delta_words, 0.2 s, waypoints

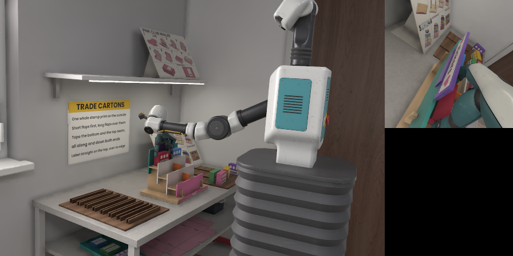R -123 375 1660, -10 99 6, 49 0 87, 84, tips 15 -4 125, 24 95 126, 6 95 125, -10 43 56, -22 42 51. Base. Camera 575, 1 15 99, 100 -6 0

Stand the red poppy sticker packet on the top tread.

R right 0 tipaway 0 open 5t500499500i500503500m500504500r500500500l500500500 B500500500
